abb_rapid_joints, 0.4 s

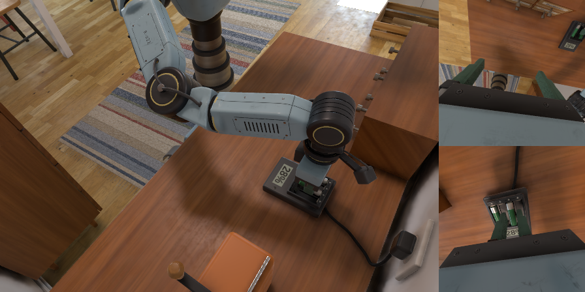R joints 60 38 -46 65 -121 100 15, 551 -369 61, -1 1 -100, 1 -100 -1, 21. L joints 116 6 -90 77 115 -98 73, 421 -32 340, 0 0 -100, 0 -100 0, 110. Torso joints 204. Camera 620 -714 640, -41 45 -79, 82 56 -11
T_ROB_R: MoveAbsJ [59.6,38.2,-46.0,65.1,-121.3,100.3,14.6], vmax, fine, tool0;
T_ROB_R: g_MoveTo 20.8;
T_ROB_L: MoveAbsJ [116.3,5.6,-90.0,76.9,115.2,-98.1,73.2], vmax, fine, tool0;
T_ROB_L: g_MoveTo 110.0;
Set_torso [203.5];

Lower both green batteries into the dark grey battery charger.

T_ROB_R: MoveAbsJ [57.5,41.8,-44.7,73.0,-119.3,102.8,18.0], vmax, fine, tool0;
T_ROB_L: MoveAbsJ [116.3,5.6,-90.0,76.9,115.1,-98.1,73.2], vmax, fine, tool0;
